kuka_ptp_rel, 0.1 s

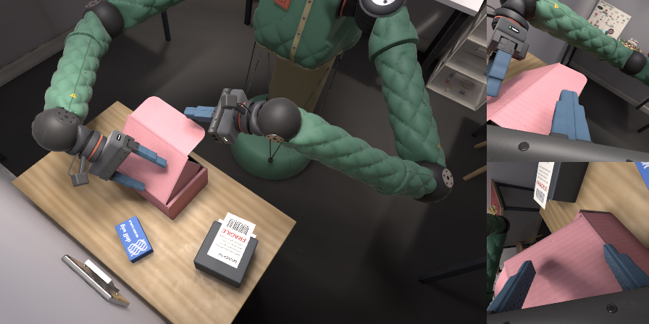R joints 77 25 -67 74 -58 82 0, 877 34 143, -34 72 -60, 58 -35 -74, 88. L joints 60 46 -46 118 -84 49 -5, 736 52 250, 26 -91 -33, -93 -33 17, 0. Torso joints 528. Base. Camera 1054 367 788, -45 -23 -86, -57 82 8

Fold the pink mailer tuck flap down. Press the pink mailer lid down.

L: PTP_REL {A1 0.06, A2 0.06, A3 -0.49, A4 0.76, A5 -2.12, A6 -0.24, A7 -0.51}
L: GRIP(0.1)
